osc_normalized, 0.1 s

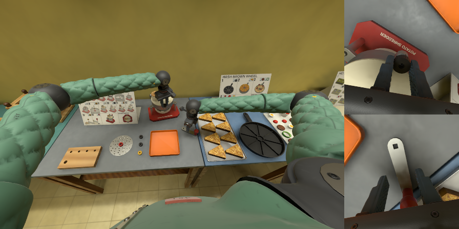R 586 -262 59, 0 0 -100, 71 -71 0, 45. L 742 -116 175, 1 0 -100, -32 95 0, 26. Base. Head -14 47. Camera 144 -23 739, 65 -16 -74, -24 -97 0

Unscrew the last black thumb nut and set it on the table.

[0.000, 0.000, 0.000, 0.000, 0.000, 0.000, 0.19, -0.001, 0.002, -0.003, -0.002, -0.013, 0.319, 1.00, 0.000, 0.000, 0.000, 0.000, 0.000]
